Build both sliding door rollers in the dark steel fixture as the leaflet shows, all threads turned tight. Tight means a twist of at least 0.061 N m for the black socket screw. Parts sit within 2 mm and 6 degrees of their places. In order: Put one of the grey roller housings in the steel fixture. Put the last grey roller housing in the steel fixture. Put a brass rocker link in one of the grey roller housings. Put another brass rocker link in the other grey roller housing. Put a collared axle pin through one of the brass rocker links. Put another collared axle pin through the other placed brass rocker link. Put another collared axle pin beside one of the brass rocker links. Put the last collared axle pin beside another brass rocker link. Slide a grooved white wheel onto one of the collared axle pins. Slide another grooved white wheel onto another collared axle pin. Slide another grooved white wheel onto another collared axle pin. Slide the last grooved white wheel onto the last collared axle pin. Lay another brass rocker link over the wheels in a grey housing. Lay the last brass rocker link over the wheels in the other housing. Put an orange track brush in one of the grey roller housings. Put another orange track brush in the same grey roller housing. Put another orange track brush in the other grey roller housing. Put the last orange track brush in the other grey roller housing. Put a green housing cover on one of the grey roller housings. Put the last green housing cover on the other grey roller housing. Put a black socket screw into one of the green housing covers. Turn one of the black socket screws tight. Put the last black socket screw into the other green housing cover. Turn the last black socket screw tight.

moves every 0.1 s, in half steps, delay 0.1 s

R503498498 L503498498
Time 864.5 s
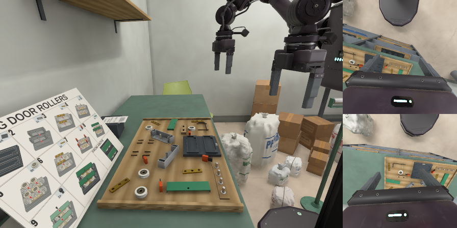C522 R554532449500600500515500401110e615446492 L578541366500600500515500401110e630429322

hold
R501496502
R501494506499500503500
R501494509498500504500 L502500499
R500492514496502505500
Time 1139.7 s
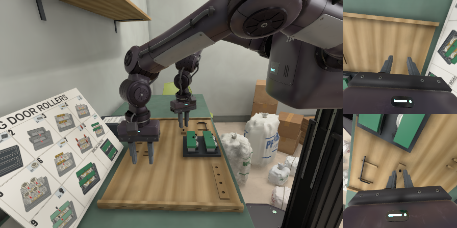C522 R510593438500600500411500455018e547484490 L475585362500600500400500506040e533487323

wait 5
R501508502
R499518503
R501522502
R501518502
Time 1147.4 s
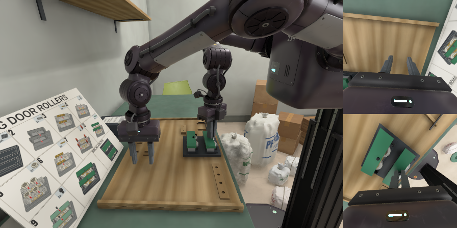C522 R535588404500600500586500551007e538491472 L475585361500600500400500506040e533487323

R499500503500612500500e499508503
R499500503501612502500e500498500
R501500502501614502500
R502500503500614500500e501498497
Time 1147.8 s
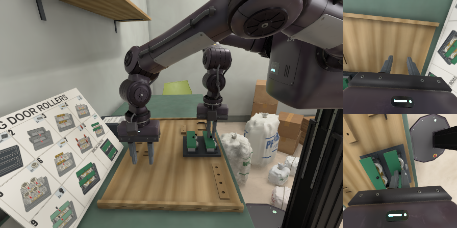C522 R535588404500600500594500467007e538490472 L475585361500600500400500506040e533487323

R501500502500612500500e500496500
R501500502500604500510
R501500502500564500508
R501500502500522500500
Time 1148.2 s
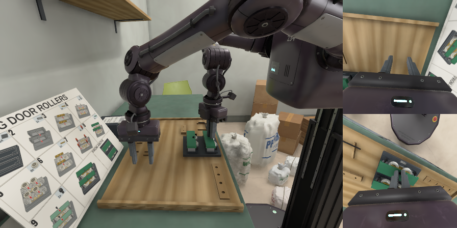C522 R535589404501600500542500409007e538492472 L475585361500600500400500506040e533487323

hold
hold
hold
hold
hold
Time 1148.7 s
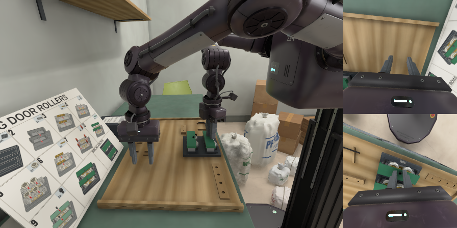C522 R535589404501600500538500407015e538493473 L475585362500600500400500506040e533487323

hold
R503500501498450501500e502486496
R503500501498402501500
R503498501501388502500e503470486
R503498501501388502500
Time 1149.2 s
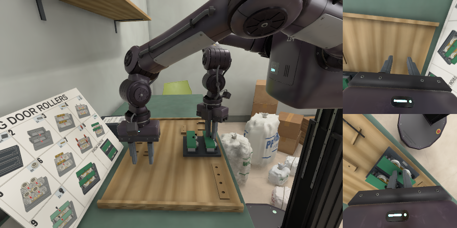C522 R535589404500600500576500436015e538490472 L475585362500600500400500506040e533487323

R503498501500388500500
R503500501500388500500e506472487
R501500502500386500500
R501498502500386500500
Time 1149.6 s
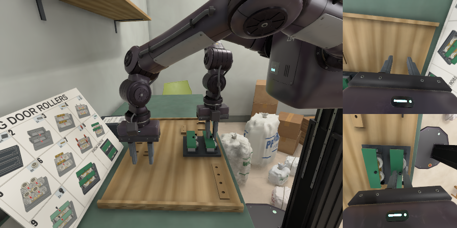C522 R535589404500600500599500517015e539484469 L475585362500600500400500506040e533487323

R503498501500386500500e508470483
R503498501500388500500
R503498501500388500500e510470482
R503498501498386501500
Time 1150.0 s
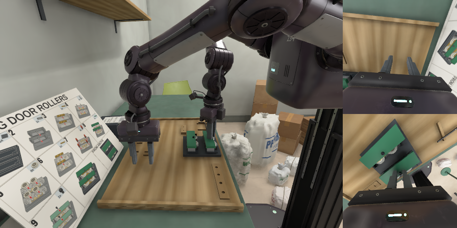C522 R535589404500600500550500587015e541477465 L475585361500600500400500506040e533487323

R502500503500388500500e512472481
R502500503500388500500
R503498501500386500500
R503498501500388500500e515472474
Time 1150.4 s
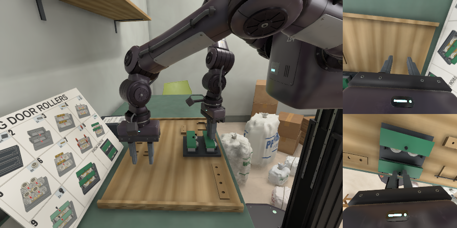C522 R535589404500600500465500594015e544470461 L475585361500600500400500506040e533487323

R503500501498388501500
R503498501499388498500e515474472
R503498501499386498500
R500498500498386501500
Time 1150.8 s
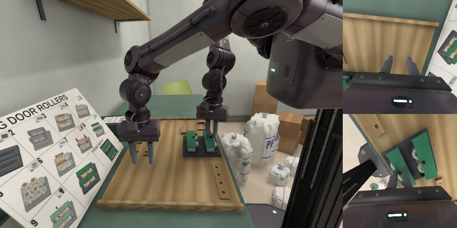C522 R535589404500600500406500534015e548464455 L475585361500600500400500506040e533487323

R501500502500388500500e508492486
R504500502500388500500e502498492
R504500502500388500500e501500497
R501498502500386500500e495504503
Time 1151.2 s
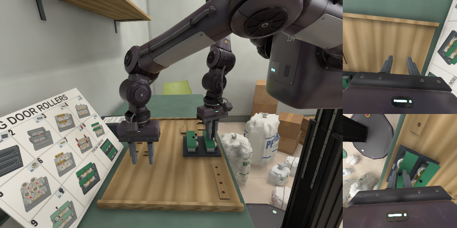C522 R535589404500600500414500449015e550461451 L475585361500600500400500506040e533487323

R503498501500386500500
R503500501500396500485
R503500501500436500500
hold
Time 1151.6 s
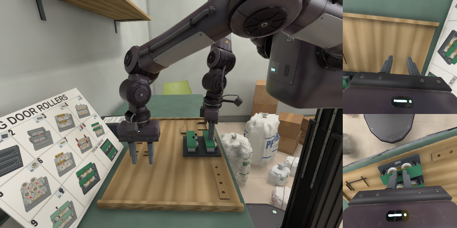C522 R535589404500600500476500403015e551459448 L475585361500600500400500506040e533487323

hold
R501498502
hold
hold
hold
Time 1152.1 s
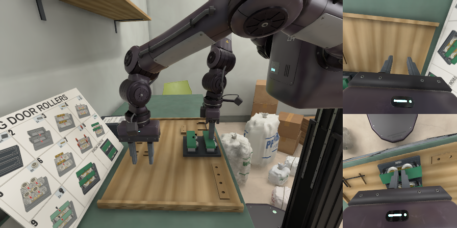C522 R535589404500600500480500402008e552459448 L475585361500600500400500506040e533487323

R501498502500548500500
R501498502500596500500
R501498502498612501500
R501498502498612501500
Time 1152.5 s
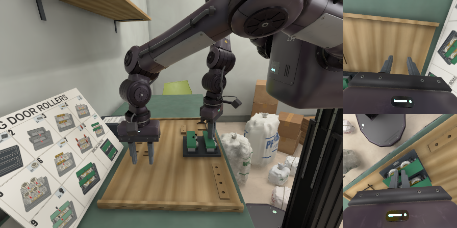C522 R535589404500600500437500422008e550461451 L475585361500600500400500506040e533487323

R503500501500612500500
R503500501500614500500
R503498501500612500500e486528523
R501498502500612500500
